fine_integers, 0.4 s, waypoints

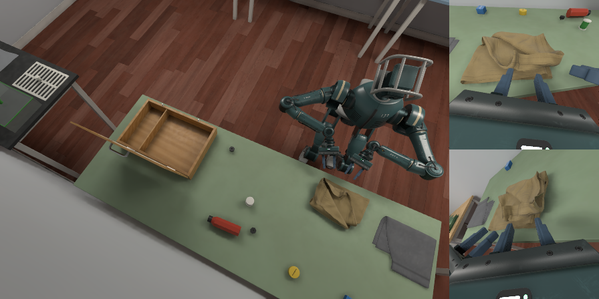R 472 -96 894, 79 42 -44, 24 -88 -41, 44. L 471 32 894, 87 -20 -45, -28 -95 -13, 44. Base. Camera 1166 -438 2235, -36 -19 -91, -43 90 -1
47156,-9642,89398,-23159,-219,-12865,4416,47081,3231,89391,26017,-4906,16222,4444,0,0,0

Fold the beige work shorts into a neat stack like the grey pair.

47907,-9811,90025,-23421,-955,-12704,4416,47642,3397,89863,26383,-3325,15399,4444,-34,0,0
